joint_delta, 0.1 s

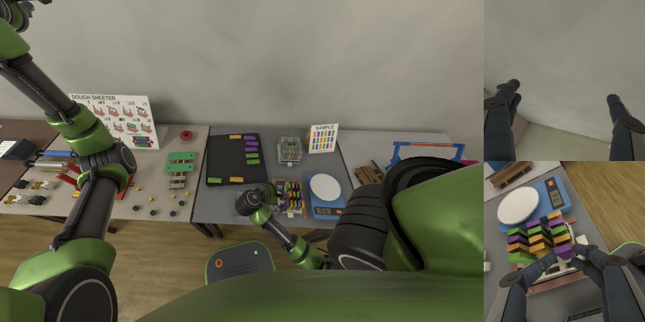R joints -36 -21 128 -66 -106 -148, 288 -258 76, -21 -64 -74, -86 48 -17, 22, tips 0 -20 145, 12 21 147, -12 16 146. L joints 11 63 114 -4 -110 -7, 714 346 728, 94 17 28, 26 16 -95, 126, tips 0 75 145, 12 -74 147, -12 -74 147. Torso joints 589. Base. Head -14 57. Camera 101 -16 781, 53 -13 -84, -24 -97 0

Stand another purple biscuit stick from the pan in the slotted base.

R500500500500500500505t500497500i500503500m500504500 B500500500 E501500
